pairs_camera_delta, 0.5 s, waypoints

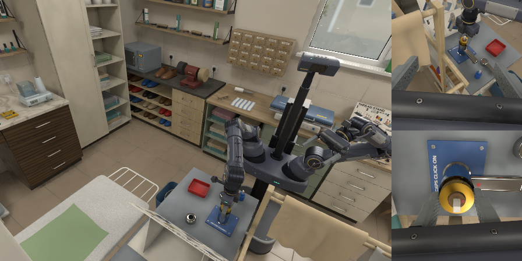R 147 369 1022, -9 81 58, 42 -50 76, 48. L 517 99 917, -84 54 3, -34 -57 75, 110. Base. Camera 993, 9 -81 -58

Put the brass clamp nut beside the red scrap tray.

R: position x=+0 y=-3 z=-2 rotation rx=+5.4 ry=-50.1 rz=-35.7 grip=-10 | L: position x=+0 y=+0 z=+0
